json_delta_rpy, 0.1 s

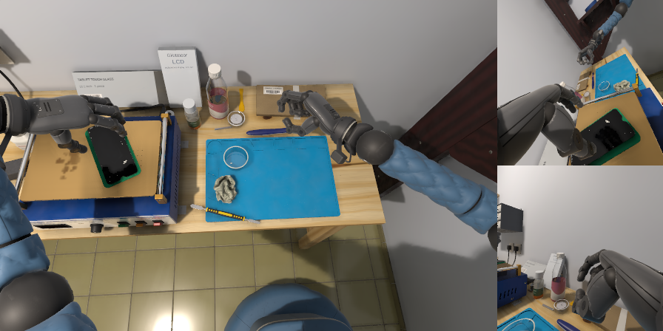R 651 77 140, 23 73 -64, 84 19 51, 5, tips 17 32 107, 25 62 109, 6 44 75, -13 40 66. L 573 466 200, 9 -13 -99, -44 89 -16, 70, tips 16 -4 124, 27 -90 125, 6 -90 125, -16 -90 121. Camera 274 194 728, 39 -5 -92, -5 -100 3

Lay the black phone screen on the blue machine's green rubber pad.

{"left": {"position": {"x": -3.7, "y": -1.9, "z": 9.2}, "rotation": {"roll": -3.1, "pitch": -2.3, "yaw": 0.3}}}
